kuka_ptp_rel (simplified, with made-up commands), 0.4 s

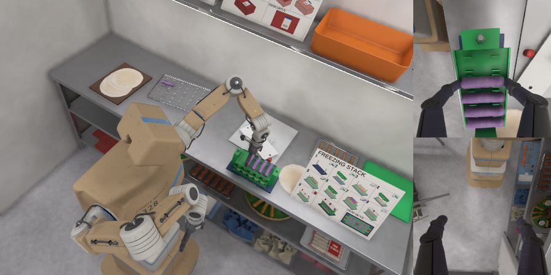R joints 136 -1 -103 107 -62 39 113, 283 -34 242, 0 0 -100, 0 100 0, 126, tips 0 -74 146, 0 74 147. L joints -22 119 1 111 -58 17 32, 292 514 107, 0 0 -100, 0 100 0, 77, tips 0 48 146, 0 -46 147. Torso joints 531. Base. Camera 481 -449 1414, -27 57 -78, 84 53 9

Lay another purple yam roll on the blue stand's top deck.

L: PTP_REL {A1 0.40, A2 0.03, A3 -0.11, A4 0.19, A5 -0.20, A6 0.10, A7 0.06}
L: GRIP(87.4)
L: SET_thumb({thumb_x 0.0, thumb_y 8.7, thumb_z 0.0})
L: SET_index({index_x 0.0, index_y -8.8, index_z -0.1})
